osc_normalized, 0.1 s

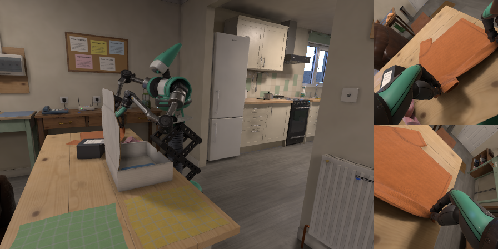R 471 -117 835, -22 -1 -97, 97 -1 -22, 0, tips 14 40 125, 23 50 126, 6 52 126, -12 47 122, -28 49 109. L 431 114 888, -23 0 -97, -97 1 23, 0, tips 15 -40 126, 22 -52 126, 2 -48 125, -12 -47 122, -27 -49 109. Base. Camera 688 1524 1205, -46 -86 -21, -88 47 3

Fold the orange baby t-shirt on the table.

[0.010, 0.000, 0.005, 0.000, 0.030, 0.000, 1.00, 0.000, 0.000, 0.000, 0.000, 0.000, 0.000, 0.000, 0.000, 0.000, 0.000, 0.000, 0.000, 0.000, 0.000, 0.000, 0.034, -0.005, 0.013, -0.006, 0.037, -0.002, 1.00, 0.000, 0.000, 0.000, 0.000, 0.000, 0.000, 0.000, 0.000, 0.000, 0.000, 0.000, 0.000, 0.000, 0.000, 0.000, 0.000, 0.000, 0.000]
